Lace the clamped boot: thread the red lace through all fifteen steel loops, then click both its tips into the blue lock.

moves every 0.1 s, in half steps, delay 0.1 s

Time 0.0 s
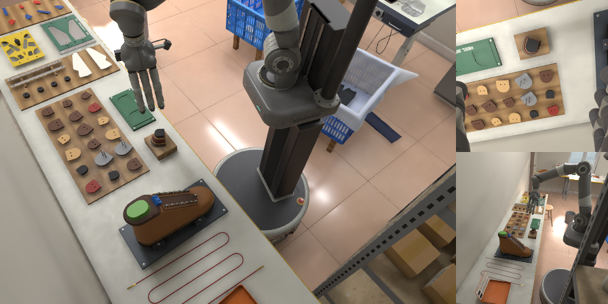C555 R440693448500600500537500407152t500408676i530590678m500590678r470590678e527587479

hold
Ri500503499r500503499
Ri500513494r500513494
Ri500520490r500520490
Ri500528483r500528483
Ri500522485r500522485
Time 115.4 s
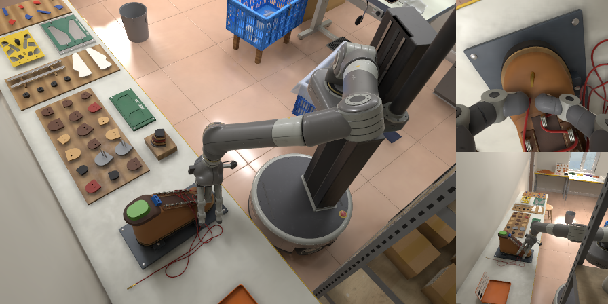C555 R489761388482597485530491405006t500485658i530625657m500513660r470625657e589650385

hold
R503498501
R504496502
R503498501
R500504500
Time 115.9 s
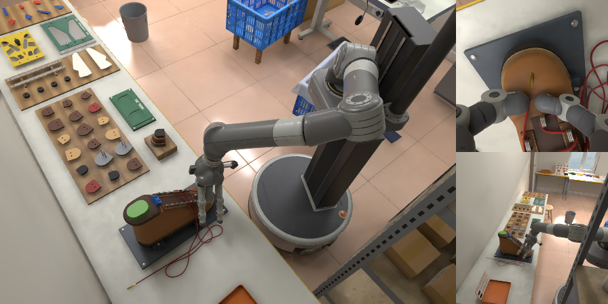C555 R489761388482597485530491405005t500485658i530625657m500513660r470625657e589650385

hold
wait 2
Rt500504500m500496500
Rm500495500
Rt500504500m500495500
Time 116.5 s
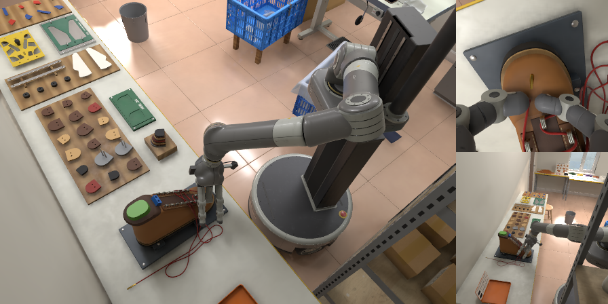C555 R489762388482597485530491405004t500485658i530625657m500513660r470625657e589650385

Rt500504500m500495500
Rt500504500m500495500
Rt500504500m500495500
Rt500501499i500499501m500497498
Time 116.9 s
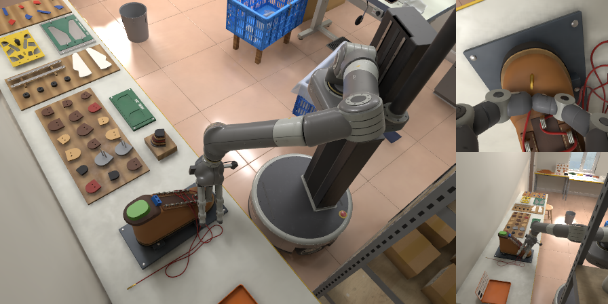C555 R489761388482597485530491405000t500489658i530625657m500508661r470625657e589650385

Rt500503498i500494505m500494497r500496503
Ri500493506r500493506
Ri500492506r500493506
Ri500492506r500492506
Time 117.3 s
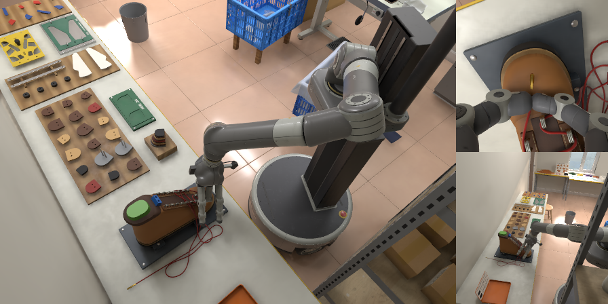C555 R489761388482597485530491405000t500489658i530620661m500508661r470621660e589650385

Ri500492506
R499498503i500492505r500496503
R498480511498502501500i500494504r500495503
R494460523497506502500e504476507
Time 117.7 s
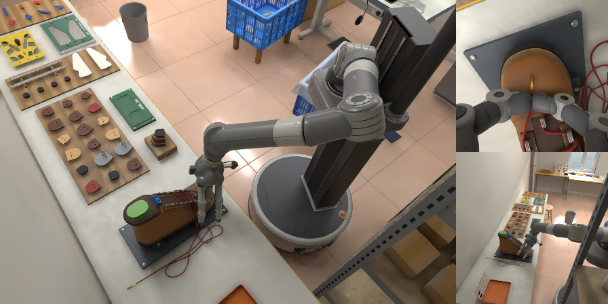C555 R489761388482597485530491405000t500489659i530611668m500508661r470613666e589650385

R479446545492514503500i500497502e493468514
R463440567487522506500r500496502e475460524
R449430589483528507500e463452534
R442420601481532508500
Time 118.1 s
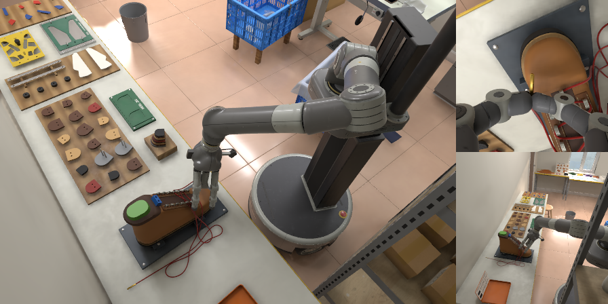C555 R485750397477596482520486403000t500489659i530606670m500508661r470608669e587643388

R440418605481534508500
R440416605482534509500
R441416606481534510500e459454554
R441418603479534509500e460460552
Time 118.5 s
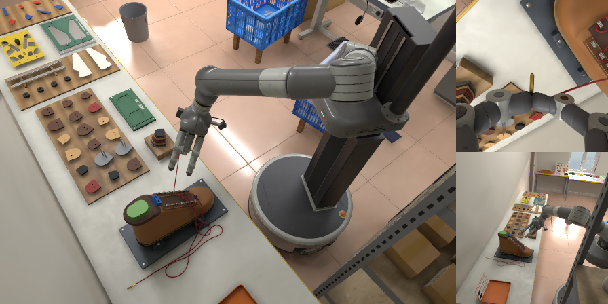C555 R471732420466591475497473404000t500489659i530606671m500508661r470606670e577630399

R442422598482532509500e463464553
R448432577482532509500e472468545
R467468508477532508500e498482516
R485506433474530508500e523498485
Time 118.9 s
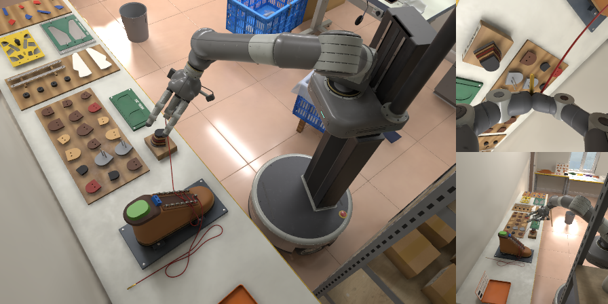C555 R458715440453584472476458413000t500489659i530606671m500508661r470606670e569622411

R498534384474530508500e542512462
R506544367473528506500e548520454
R509546365473526506500e548528449
R509546365472526509500e548532449
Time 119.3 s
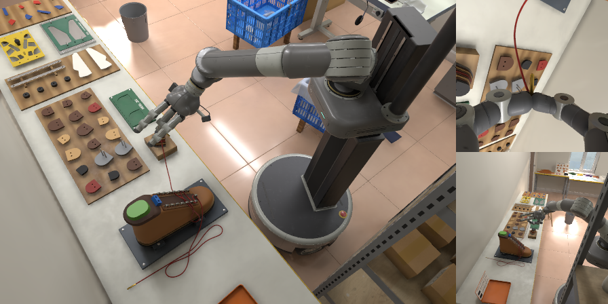C555 R456720419443575467460440431000t500489659i530606671m500508661r470606670e576624405

R510546366474524508500e546538450
R514544376477522505500e546544453
R524536398483516504500e546538460
R533528419492508503500e546528468
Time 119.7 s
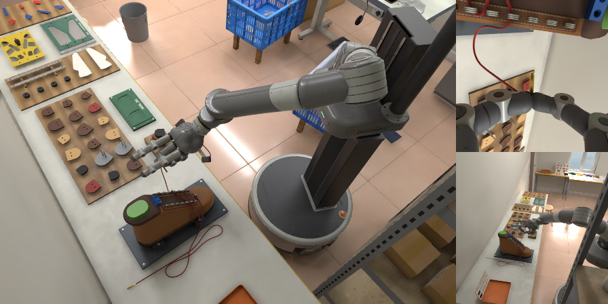C555 R457728394434567465452428450000t500489659i530606671m500508661r470606670e586631395

R533520437497502502500e540520476
R530520451e533518481
R522520464
R514518474
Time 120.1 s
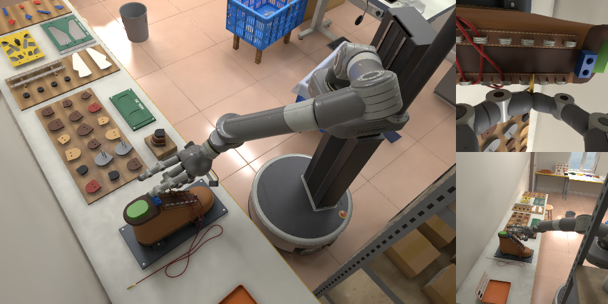C555 R464734377431564465451424458000t500489659i530606671m500508661r470606670e594636390

R508512487
hold
R500500500
hold
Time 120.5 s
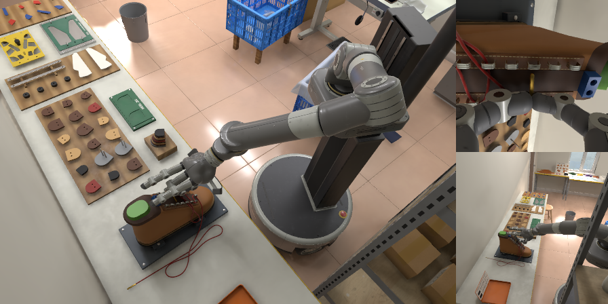C555 R467737373431564465451424458000t500489659i530606671m500508661r470606670e596638388

hold
hold
hold
hold
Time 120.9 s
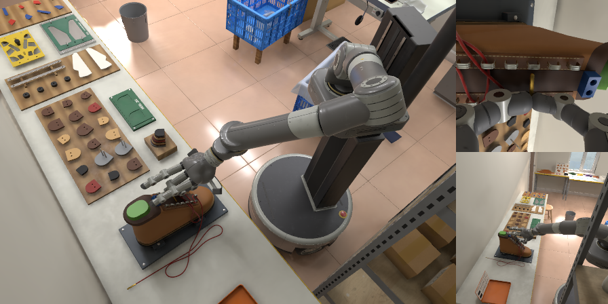C555 R467737373431564465451424458000t500489659i530606671m500508661r470606670e596638388

hold
hold
R499502496
R500504488503500501500
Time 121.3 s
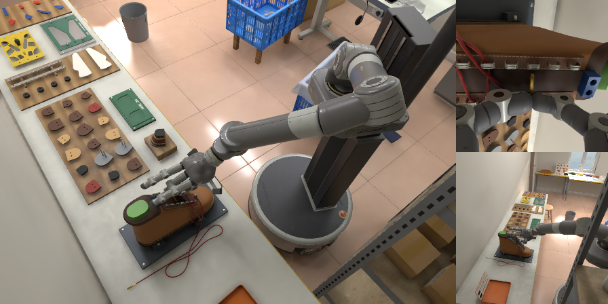C555 R467737373431564465451424458000t500489659i530606671m500508661r470606670e596638388

R503506486505502497500
R507502486506502494500
R508498487506502494500
R509500489507502496500
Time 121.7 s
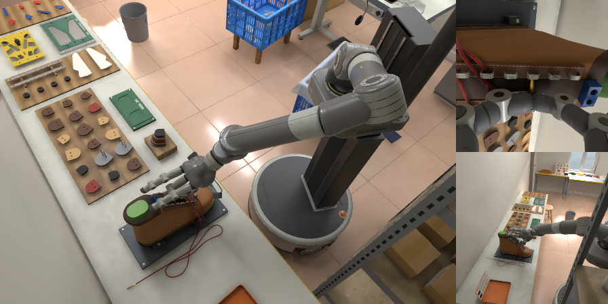C555 R467738371432566467449426456000t500489659i530606671m500508661r470606670e596636389

R508500487504498499500
R508500487499490503500e512516490
R504502492492482503500
R502500496488478500500
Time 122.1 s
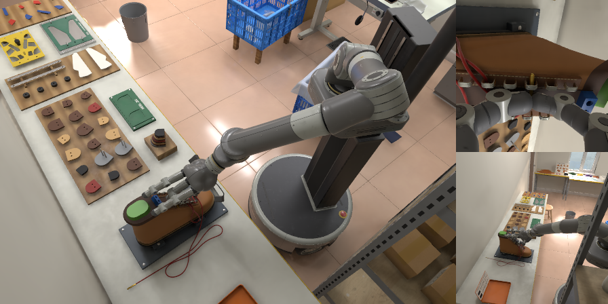C555 R469737368433568469449428453000t500489659i530606671m500508661r470606670e597636389

R499500498490486499500
hold
Rm500495497
Rt500503498i500502499r500502499
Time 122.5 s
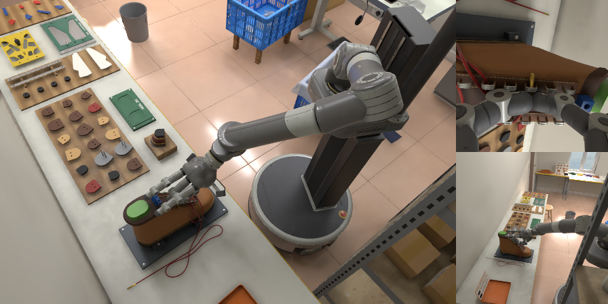C555 R469738367437565457455425452000t500489659i530606671m500508661r470606670e594637390

Ri500503498
Rt500501499i500506496m500498498r500506496
Rt500497499i500512491m500503499r500512492
Rt500495499i500515489m500506499r500514490
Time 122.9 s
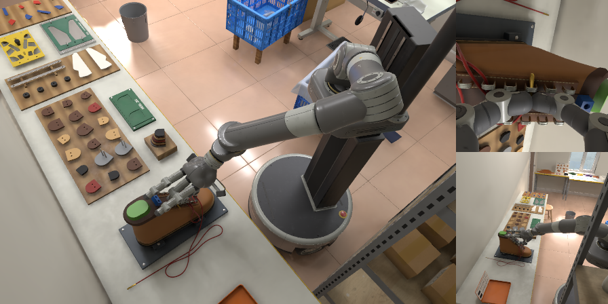C555 R469738367437565457454425452000t500489659i530609669m500508661r470608669e594637390

Rt500494500i500512490m500507500r500512491
Rt500495500i500507494m500506500r500507494
Rt500496500m500505500
Ri500505496
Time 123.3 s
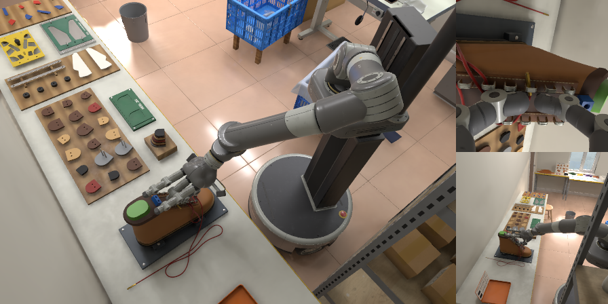C555 R469737367437565457454425452005t500485658i530623659m500513660r470622659e594637390

Rm500503501
Ri500503497
R503498501500498500500t500501500m500499500r500499501
R508490504504496502500t500503499i500494505m500497499r500493506
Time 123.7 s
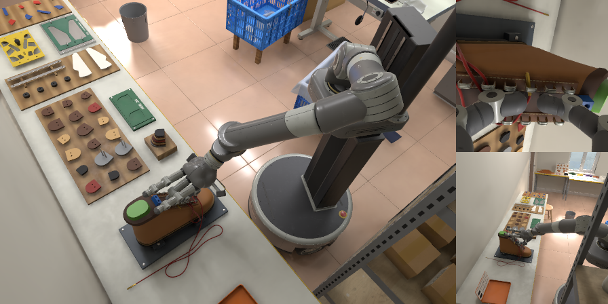C555 R469737367437565457454425452010t500482657i530625657m500516659r470624657e594637390

R514480510511492505500i500493506
R515478512522482512500i500493506r500492506e527498494
R514482510535468517500t500502500i500492506r500492506e533514485
R511488505548456521500t500499501i500506495m500501501r500507494e533530478
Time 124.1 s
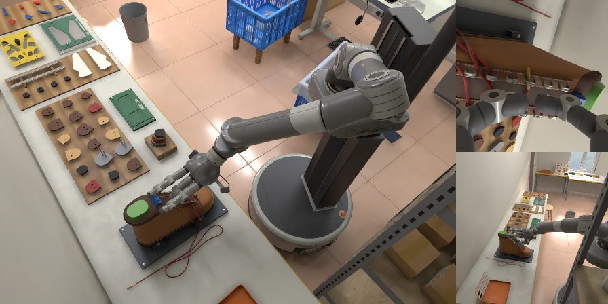C555 R472734369438566458462427442005t500484657i530619662m500513658r470618663e598635389

R510492501555448526500e536542474
R508496497559442528500e535550472
R507500496559442528500m500501501e533558474
R506500494559442528500e531562475
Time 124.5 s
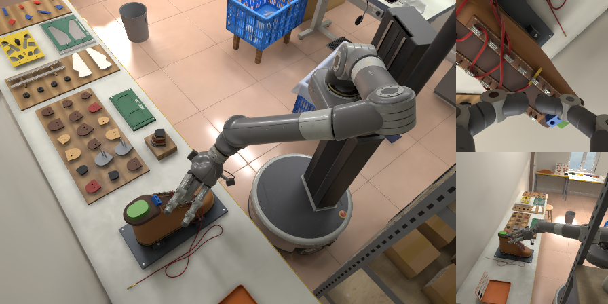C555 R474732369440570462504455411006t500484657i530624658m500514659r470623658e605644384

R507500493559440528500e531564477
R507500493558440526500e524562482
R507502496559440524500e519560485
R506502494558438522500e520560487
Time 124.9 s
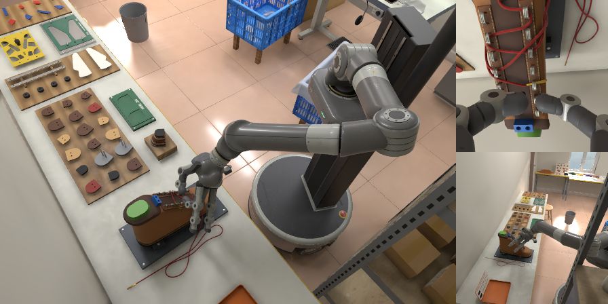C555 R476733368441574467551503414007t500484657i530624657m500514660r470624657e612657379

R506502494558436522500e512560490
R506502494556436520500e512556492
R506502494556436520500e508556494
R504504495557436517500e505552497
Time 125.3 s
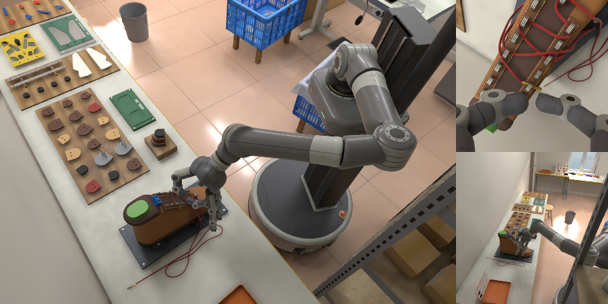C555 R477733367443578473580544459007t500484657i530624657m500514660r470624657e615670377

R501504494557436517500
R498506494552438516500
R496508493548444514500e498552501
R494510494538454511500e489548502
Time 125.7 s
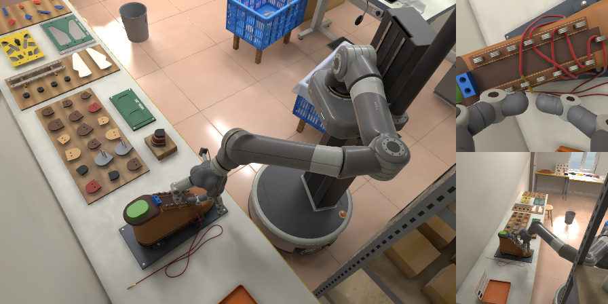C555 R478734365444580479577559522007t500484657i530624657m500514660r470624657e615681376

R492510496529466507500
R496506498515482505500
hold
R500500500500500500500
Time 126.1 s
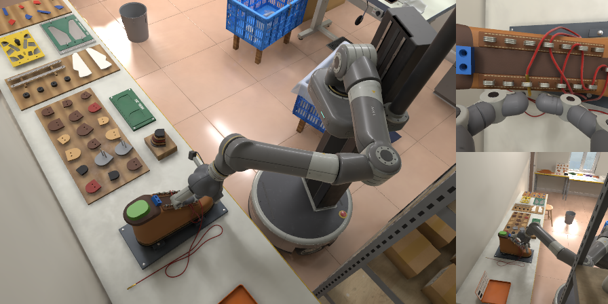C555 R477736365444581483564555554007t500484657i530624657m500514660r470624657e614689377

R500500500
R499502498
R495506496499496498500
R488512493501492497500
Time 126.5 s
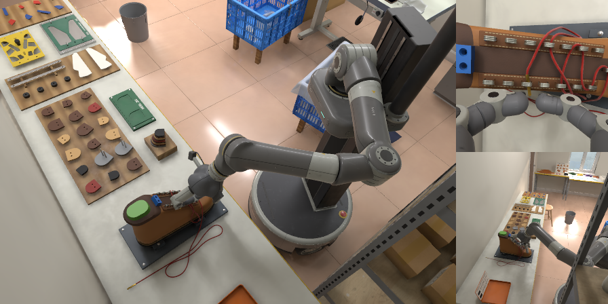C555 R477736365444581483563555555007t500484657i530624657m500514660r470624657e614689377

R488514493
R491512494500498500500
R494508494500498500500
R495508496
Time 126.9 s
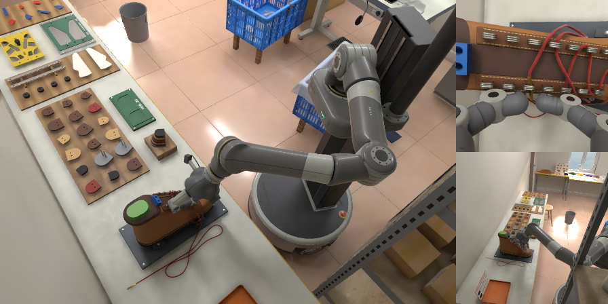C555 R475739363446582481562554557007t500484657i530624657m500514660r470624657e611689377

hold
Rt500499501
R498502501
hold
Rt500503501m500496500
Rt500504501m500495500
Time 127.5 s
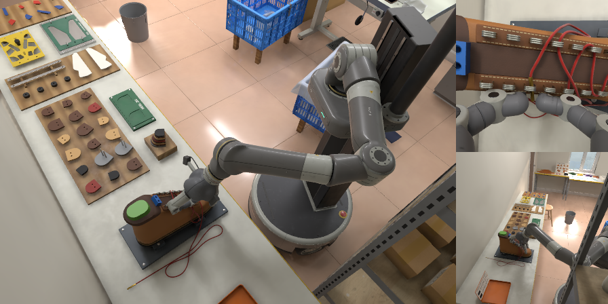C555 R474740362446582481561554558007t500484657i530624657m500514660r470624657e610690377

Rm500495500
Rt500504501m500495500
Rt500503501
Rt500499500m500499499
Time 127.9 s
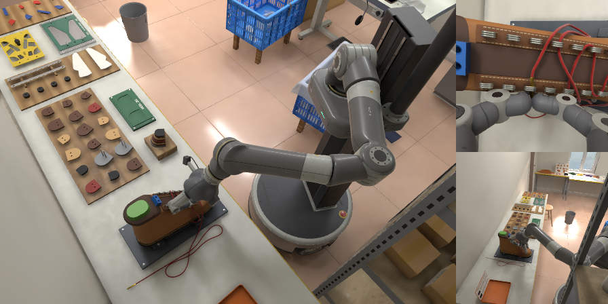C555 R474740362446582481561554558000t500488657i530624657m500510660r470624657e610690377

Rt500500499i500498502m500496498r500497503
Ri500494505m500496497r500493506
R499502498t500502499i500493506r500493506
R504498495502502496500i500493506r500492506
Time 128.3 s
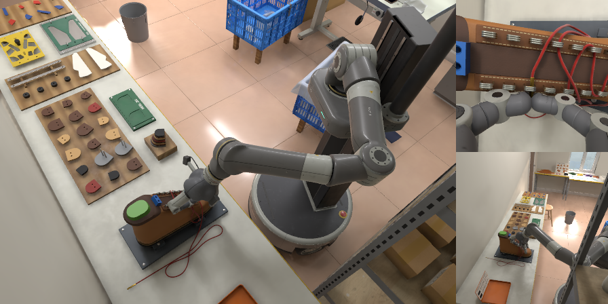C555 R474740362446582481561554558000t500488657i530622659m500509660r470622659e610690377

R508494490504502492500i500493505r500492506
R512492485498500487500i500495504r500492506
R517494482491498482500r500492505
R518496481486496478500i500497502r500495503
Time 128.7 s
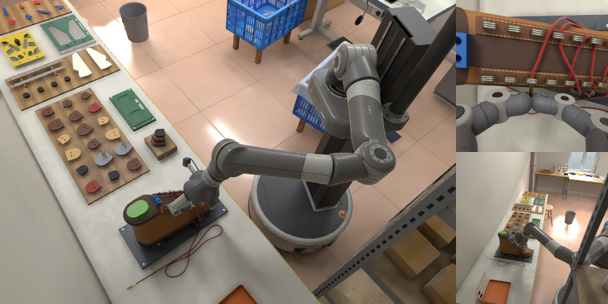C555 R476739360451585482565550558000t500488657i530614666m500508660r470612667e608686377

R517496479483494478500i500499500r500497502
R511496488488496486500i500501499r500498501
Ri500498501
R500500500499500498500i500495503
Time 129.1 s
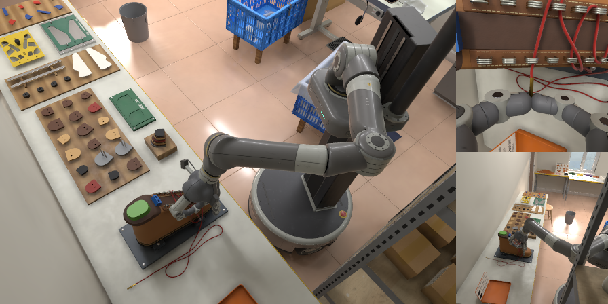C555 R479738356463589473570546555000t500488657i530612667m500508660r470607670e604676377

Ri500495503
Ri500496502
R501500502
R515500505504490502500i500496502m500496498r500498501
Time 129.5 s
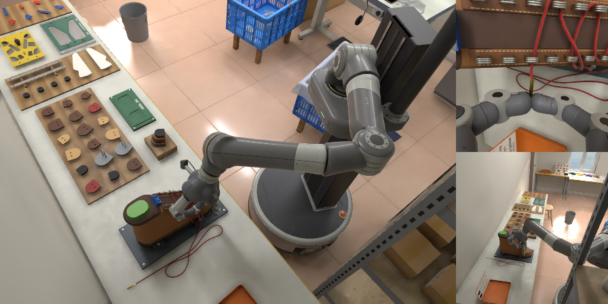C555 R479738356464589472570546554000t500488657i530607670m500508660r470605671e603675377

R534502511512474504500i500496502r500497502e524514496
R550506522519460507500i500496502r500496502
R559514531524448511500i500497502
R557524544525440510500i500497502
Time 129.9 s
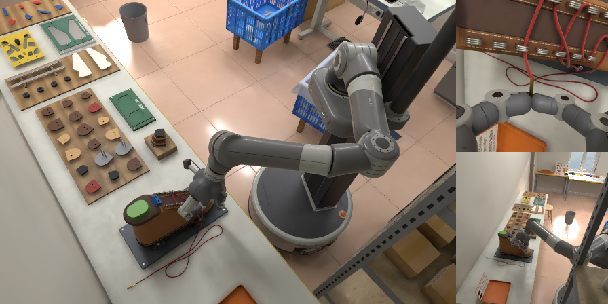C555 R486739359466590473558543570000t500488657i530603672m500508660r470603672e608678377

R551532555527436508500r500499501
R545540564527434508500e520544501
R545542564526434507500r500499501e517554503
R545540564526434507500
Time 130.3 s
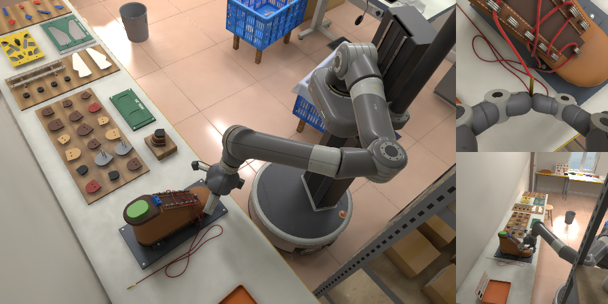C555 R498746370471593476514529595000t500488657i530600674m500508660r470601673e616686377

R542538563526432507500
R526536557524434508500
R504530546523438506500
R478518532521444503500e459542508
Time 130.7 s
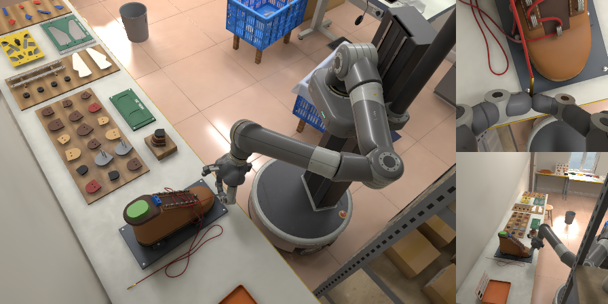C555 R506754384476595480463510592000t500488657i530600674m500508660r470600674e619698378

R453508516517448503500e437522506
R442506510514454503500e430496503
R445506507513460501500e434494505
R462512508508470502500e458502506
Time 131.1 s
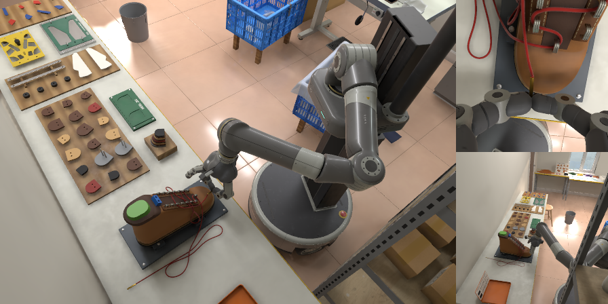C555 R498757389480597484429497571000t500488657i530600674m500508660r470600674e607703379

R485522510504486502500e487498502
R502522511e503494498
R509516511
R506510508
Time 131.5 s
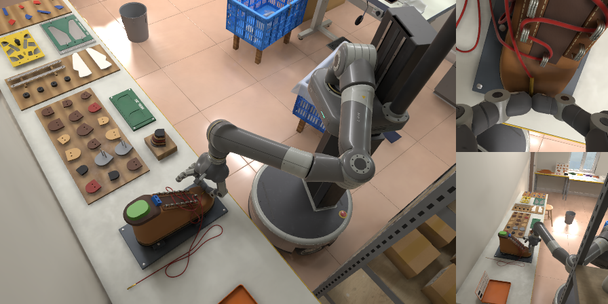C555 R493761391482597486420494560000t500488657i530600674m500508660r470600674e602702380

R501504504500500500500
hold
hold
Ri500501499r500501499
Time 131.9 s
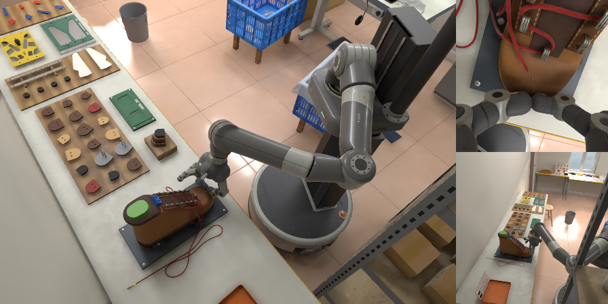C555 R494763392482597486420494560000t500488657i530600674m500508660r470600674e603703380

Rt500501499i500513493m500499499r500512492
Rt500499500i500518489m500502500r500516490
Rt500497500i500516489m500505500r500519488
Ri500507494r500513490
Ri500505496r500508493
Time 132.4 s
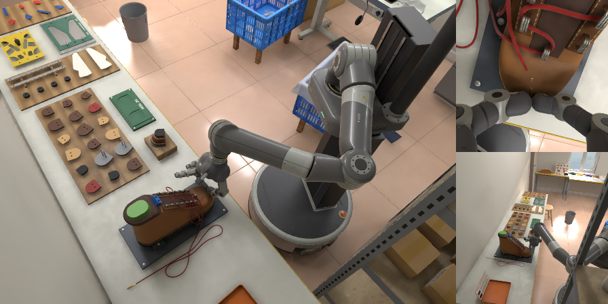C555 R494763392482597486420494560000t500487657i530616665m500510660r470615664e603703380

Ri500506495r500505496
hold
Ri500505496
R497498495i500505496
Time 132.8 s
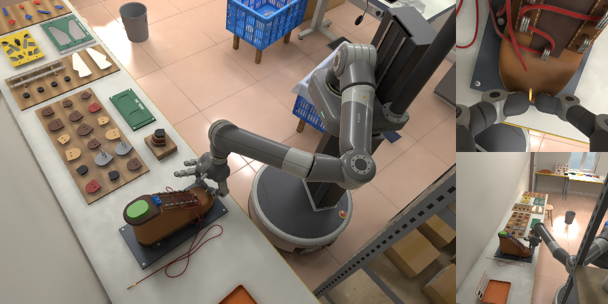C555 R494763392482597486420494560005t500485657i530618663m500513660r470625657e603703380

R492496488i500505496
R489494483i500503497
R487494484
R487494484
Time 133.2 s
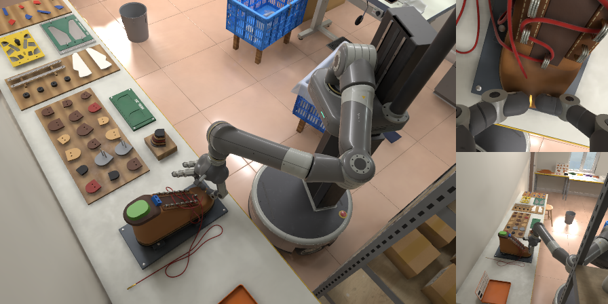C555 R492762389482597486420494560005t500485657i530623659m500513660r470625657e602702380

R487494484i500501499
R491498487
R496502493
R499504498
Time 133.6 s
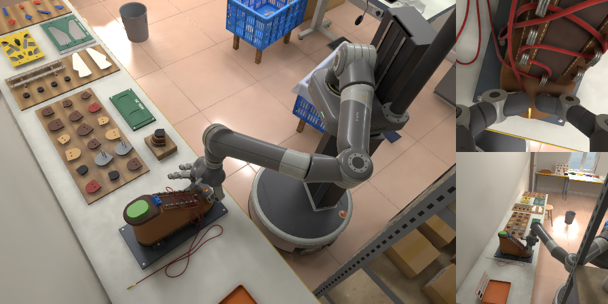C555 R490761386482597486420494560005t500485657i530624657m500513660r470625657e600701380

Rt500499501
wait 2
Rt500503501m500495500
hold
Rt500504501
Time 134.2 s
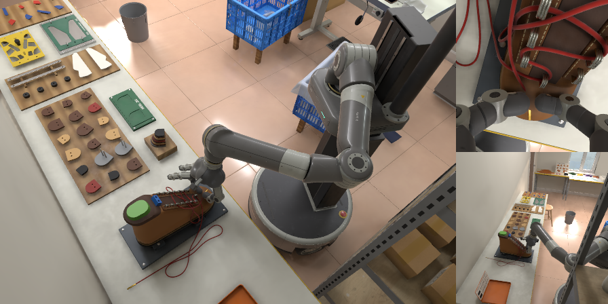C555 R490761386481597486420494560004t500486657i530624657m500513660r470624657e600701380

Rt500503501m500495500
Rt500503501m500495500
Rt500499500m500498499
Rt500502499i500496503m500494497r500498502
